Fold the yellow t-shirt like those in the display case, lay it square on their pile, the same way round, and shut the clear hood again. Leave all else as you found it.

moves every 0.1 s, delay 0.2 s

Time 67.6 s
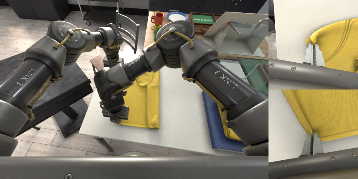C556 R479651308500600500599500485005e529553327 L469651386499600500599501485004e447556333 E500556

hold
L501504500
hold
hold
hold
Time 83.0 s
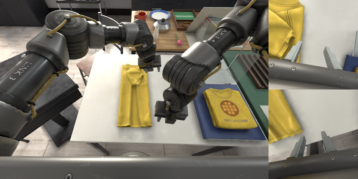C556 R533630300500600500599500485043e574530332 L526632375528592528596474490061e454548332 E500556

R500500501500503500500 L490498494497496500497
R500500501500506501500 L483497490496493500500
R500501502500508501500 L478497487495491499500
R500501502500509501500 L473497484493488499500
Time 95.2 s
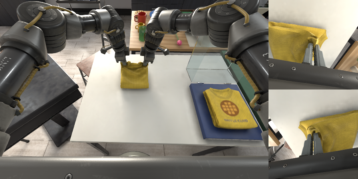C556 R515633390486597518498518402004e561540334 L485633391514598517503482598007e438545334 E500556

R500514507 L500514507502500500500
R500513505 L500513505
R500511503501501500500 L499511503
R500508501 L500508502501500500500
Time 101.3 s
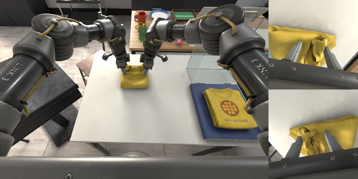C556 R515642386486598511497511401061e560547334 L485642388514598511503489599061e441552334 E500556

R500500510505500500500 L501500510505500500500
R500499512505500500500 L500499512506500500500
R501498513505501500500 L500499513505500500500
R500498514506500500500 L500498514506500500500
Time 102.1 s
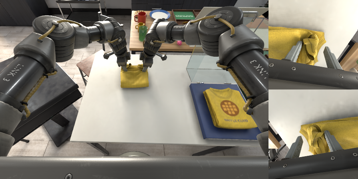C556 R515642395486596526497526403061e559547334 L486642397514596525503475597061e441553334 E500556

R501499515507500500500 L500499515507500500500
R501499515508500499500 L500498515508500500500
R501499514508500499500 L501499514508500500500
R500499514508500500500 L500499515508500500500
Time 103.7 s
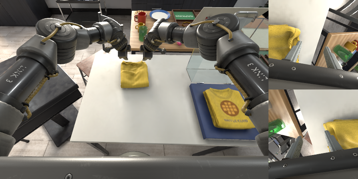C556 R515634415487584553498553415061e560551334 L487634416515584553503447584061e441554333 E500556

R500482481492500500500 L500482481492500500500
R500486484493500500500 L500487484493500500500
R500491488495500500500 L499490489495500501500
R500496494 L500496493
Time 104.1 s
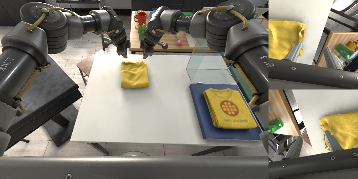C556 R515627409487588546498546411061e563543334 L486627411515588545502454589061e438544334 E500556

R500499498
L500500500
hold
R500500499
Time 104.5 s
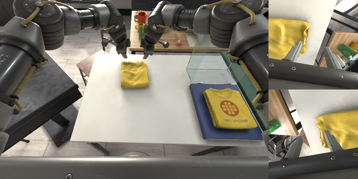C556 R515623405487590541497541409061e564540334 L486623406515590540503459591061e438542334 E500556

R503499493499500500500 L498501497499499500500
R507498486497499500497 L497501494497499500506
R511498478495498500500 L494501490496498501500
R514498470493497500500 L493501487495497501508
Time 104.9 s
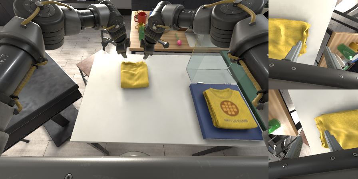C556 R515623404487591540497540408061e565540334 L486623406514591540502460591061e438542334 E500556

R518497462492497500500e529486496 L490502483493496501500
R520497457491496499497 L489502481492496501506
R522497455490496499500 L488502481491496502500
R521496455490496500500 L489502481491496502505
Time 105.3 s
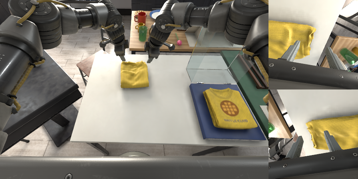C556 R521622392486594532501532405058e575536333 L483624401512594533499467594071e436541334 E500556

R522496455490496500500 L489502481492495502500
R522497455490496499497 L489503480492495502505
R521497455490496499500e524492491 L489502480491496502500
R521496456490496499500e524491490 L488502481491496501504
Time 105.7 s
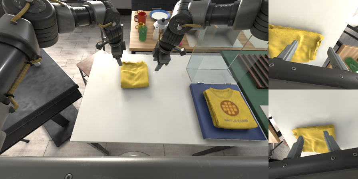C556 R530621373485597519506520402055e589532329 L478625393508597522494478597082e434540334 E500556

R520496458490497499500 L489502482492496501500
R517497464491497499500 L491502484493497501500
R513498473494498500500 L494501489495498501500
R509499481496498500497 L495501493497498501500
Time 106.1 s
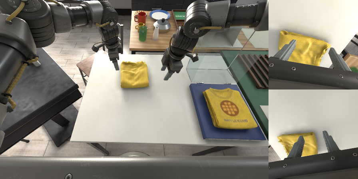C556 R538620357486599507511509401052e599529325 L474626386505599512488488599091e431539334 E500556

R505499490497499500500 L497501496498499501500
L499500498
R500500500
hold
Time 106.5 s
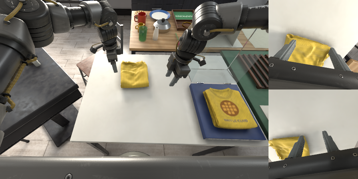C556 R543619347486599499514501401049e604528323 L471626382503600506485495599091e430540334 E500556

hold
hold
B500500495
B500500481
R501500499 B500500463
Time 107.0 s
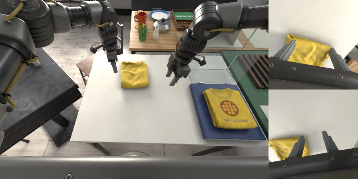C556 R543619347486599498514500401049e604529323 L471626381503600506486495599091e431539334 E500556

L503499500 B500500451
B500500450
B500500460
B500500479
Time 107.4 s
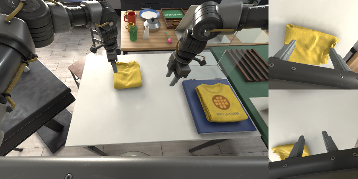C556 R543619347486599498514500401049e605529323 L472626381503600506486495599091e431539334 E500556

L496501500
R496500501 L495501500
R498500501
hold
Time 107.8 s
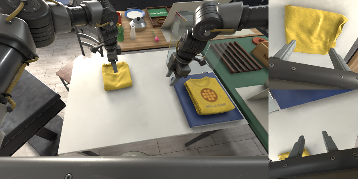C556 R543619347486599498514500401049e604529323 L471626382503600506486495599091e431539334 E500556

hold
hold
hold
L500510500499500500500
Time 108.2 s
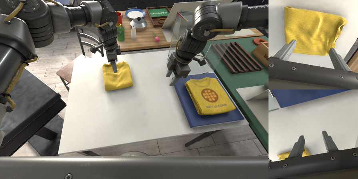C556 R543619347486599498514500401049e604529323 L471626381503600506486495599091e430540334 E500556

L501519500498500501500
L502524499497500502500
L502523500
L501524500498500501500
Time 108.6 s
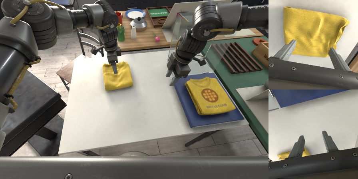C556 R543619347486599498514500401049e604529323 L472630382502600504486496599091e433542334 E500556

L500522500498501501500
L500514499
hold
L500500500
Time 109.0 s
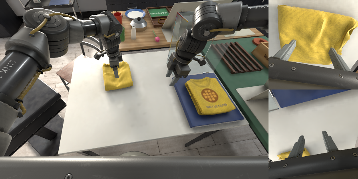C556 R543619347486599498514500401049e604529323 L472640382500600500486500599091e439549334 E500556

hold
hold
L500501500
L500506500
L500512500
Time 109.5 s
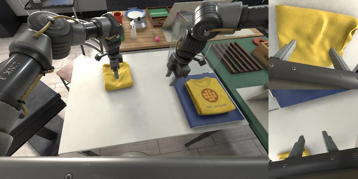C556 R543619347486599498514500401049e604529323 L472641381500600500486500599091e439550334 E500556

L500515500
L500515500
L501511499
hold
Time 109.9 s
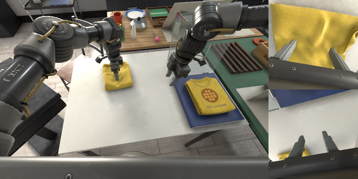C556 R543619347486599498514500401049e604529323 L472646382500600500486500599091e440553334 E500556

L500501500
L499502500
hold
L500502500
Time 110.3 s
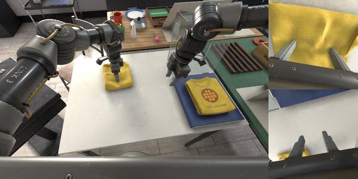C556 R543619347486599498514500401049e604529323 L472648382500600500486500599091e441555333 E500556

hold
L500502500
hold
hold
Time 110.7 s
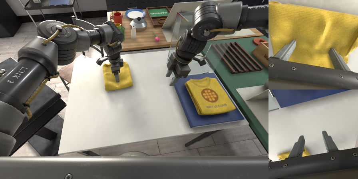C556 R543619347486599498514500401049e604529323 L472649381500600500486500599091e441556333 E500556

hold
L500501500
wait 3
L500501499
L501501498499502500500
L502501497499506501500
L503501495500509501500
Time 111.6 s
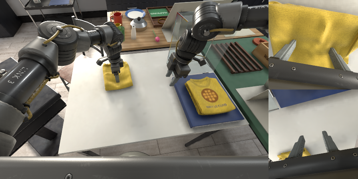C556 R543619347486599498514500401049e604529323 L472650381500600500487500599091e442556333 E500556

L504500494501511500500
L504501493500513499500
L503501492500515500500
L503501492500515500500
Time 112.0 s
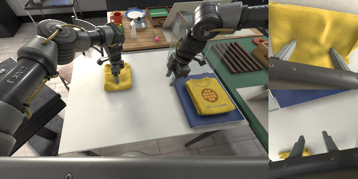C556 R543619347486599498514500401049e604529323 L473650379500600500500500600091e441555333 E500556

L504501492500515500500
L504501492500515500500
L504501492500515500500
L503501492500515500500
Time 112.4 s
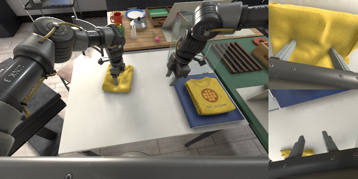C556 R543619347486599498514500401049e604529323 L475650376500600500522501598091e440554334 E500556

L503501492500515500500
L503501492500515500500
L504501492500514500500
L503501493500513499500
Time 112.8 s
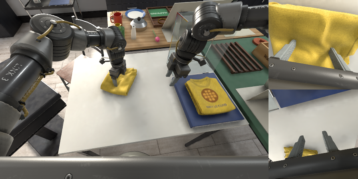C556 R543619347486599498514500401049e604529323 L476650373499600499543501590091e439552334 E500556

L502501495500510499500
L501501496500507500500
L501501497500505500500
hold
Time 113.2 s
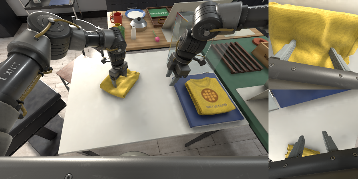C556 R543619347486599498514500401049e604529323 L478650370500600499557501582091e438551334 E500556

hold
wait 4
L501501500501501500500
L501501499501503500500
L502501497501507500500
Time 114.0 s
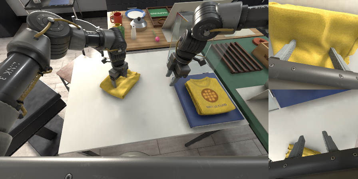C556 R543619347486599498514500401049e604529323 L478650369500600499560501580091e438550334 E500556

L502502495500510499500
L503501493500512499500
L503501492500514500500
L504502491500516500500
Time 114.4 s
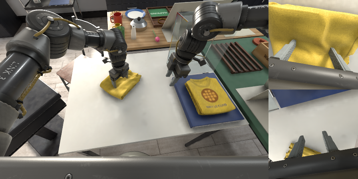C556 R543619347486599498514500401049e604529323 L479650368500600500567500574091e438550334 E500556

L505501492500516500500
L505501492501516500500
L504501491501516500500
L504501491500516499500
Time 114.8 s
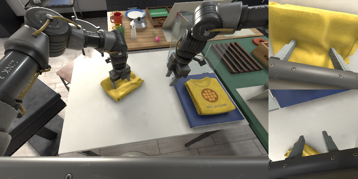C556 R543619347486599498514500401049e604529323 L480650365500600500581500558091e438548334 E500556

L504501491499516499500
L504501492500516500500
L504501491500516500500
L505501491500516500500
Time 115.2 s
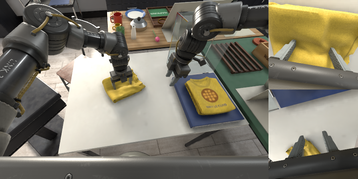C556 R543619347486599498514500401049e604529323 L482650361500600500592500538091e438546334 E500556

L505501491500516499500
L504501491500516499500
L504501491500516500500
L504501492500516500500
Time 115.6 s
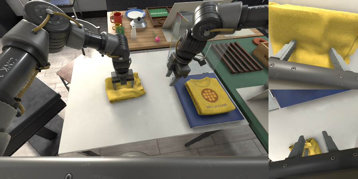C556 R543619347486599498514500401049e604529323 L484650358500600500599500516091e439544334 E500556

L505501492500516499500
L505501492500516499500
L505501491500516500500
L505501491500516500500
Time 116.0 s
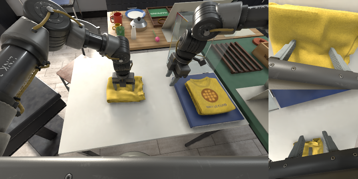C556 R543619347486599498514500401049e604529323 L485650354500600501600500493091e440543334 E500556

L505501491499516499500
L505501492499516499500
L504501491500517500500
L504501491500517500500
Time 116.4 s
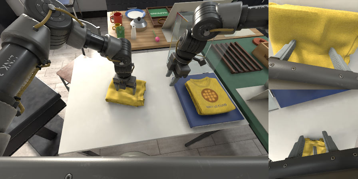C556 R543619347486599498514500401049e604529323 L487650351500600500595500470091e442541334 E500556

L505501491500516499500
L505501491500516499500
L505501492500516500500
L505501491499516500500
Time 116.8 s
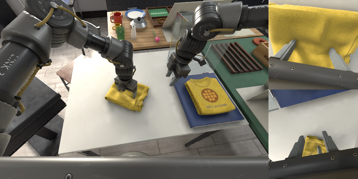C556 R543619347486599498514500401049e604529323 L488650348499600501587501451091e444539333 E500556

L505501491499516500500
L504501491500516499500
L504501491500516499500
L504501492500516500500
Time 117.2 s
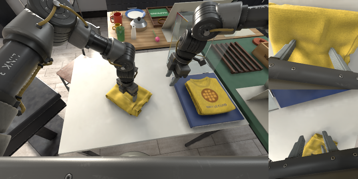C556 R543619347486599498514500401049e604529323 L490650344499600500574501432091e447538333 E500556

L505501492499517500500
L506501491499517500500
L505501491500516500500
L504501491500516499500
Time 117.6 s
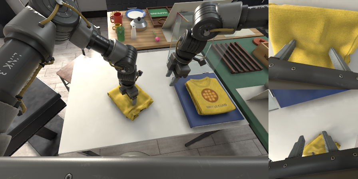C556 R543619347486599498514500401049e604529323 L492650340500600501553501415091e449536332 E500556

L504501491499516499500
L504501492499515500500
L504501493500514500500
L504501494500511500500
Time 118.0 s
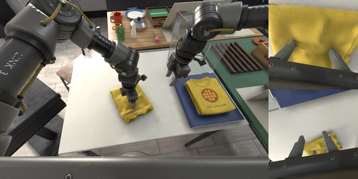C556 R543619347486599498514500401049e604529323 L493650337500600501535501406091e451535332 E500556

L503501495499508500500
L502501497499505500500
hold
hold
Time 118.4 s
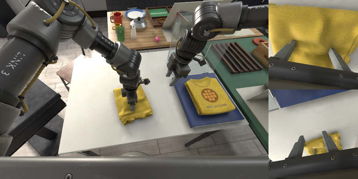C556 R543619347486599498514500401049e604529323 L495650334500600501517501401091e453534331 E500556

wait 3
R500500501500499500500 L501499499
R499501502 L502496499e496501501
R498501504500498501500 L503492498e492501502
R497501505500497501500 L503490498500501499500e494499501
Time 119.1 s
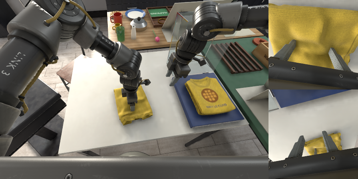C556 R543619347486599498515500401049e604529323 L495650334500600501515501401091e454534331 E500556

R495502506500496501500 L502487499e492498501
R493503507500495501500 L501485500e488499502
R489505508500495501500 L498485502499500500500
R485506508500496501500 L494486503499500499493
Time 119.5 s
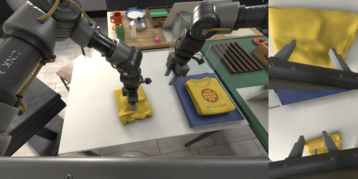C556 R542619349485599497518500402049e603529324 L496647333500600501514501401091e451534331 E500556

R481509507499498501500 L490487505500498497500
R477511507 L487488507500496495489
R473513508499500500500 L484490510499495493500
R471513508498500499500 L481492511499495492493
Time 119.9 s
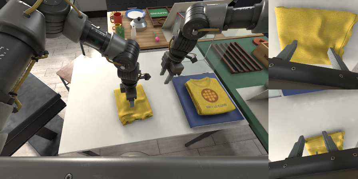C556 R536622352484599495524500403049e597532327 L494640334502600500515500401084e444531332 E500556

R470514507 L479494513500495492500
R470515506499500500500 L480496513500496493493
R472514505499500500500 L481499514500497494500
R475514504499500500497 L483501515499499495494
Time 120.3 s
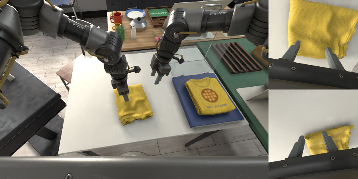C556 R524628355484599493524497403049e584536331 L487636339513599500522497402069e429530332 E500556

R477513504499500500500 L484503515499500495500
R479513504499500500500 L486505515500500495495
R482511503499500500500 L488506514500499496500
R485509502499500500500e481503501 L490505512500499496500
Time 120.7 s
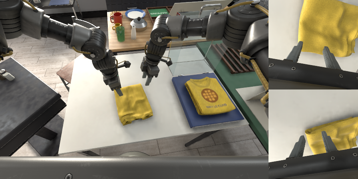C556 R513634358484598491524495403046e572542333 L479636345521598499523494403056e416532331 E500556

R489507502e484501500 L493504509500500497500
R493504502e491502500 L495503506500500498500
R497502500500500500500e496502500 L498501503
Re499502499 L500500501500500500497
